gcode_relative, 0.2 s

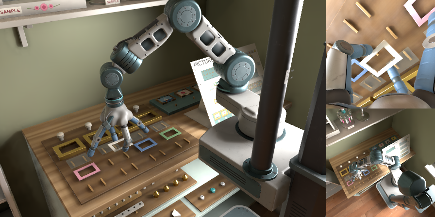R 387 350 65, 0 0 -100, 100 1 0, 51, tips 0 -35 157, 113 0 147, 0 35 157, -113 0 147. Base. Camera -375 694 645, 72 -51 -48, -59 -80 -4

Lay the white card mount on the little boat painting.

G91 G1 X24.0 Y-38.1 Z5.8 A0.0 B0.0 C0.0 S36.7
M100 (ring) 2.0 0.0 2.0
